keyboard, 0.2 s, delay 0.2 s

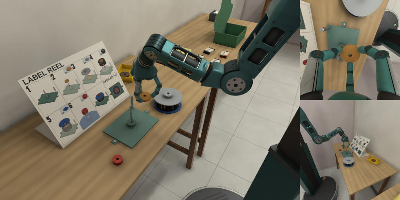R -19 526 702, 1 100 0, 56 0 -83, 48, tips 0 -31 152, 29 16 152, -29 17 152. Base. Camera 687, 0 62 79, 100 -1 0

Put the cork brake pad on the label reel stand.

> a15 f8 s5 q2 x15
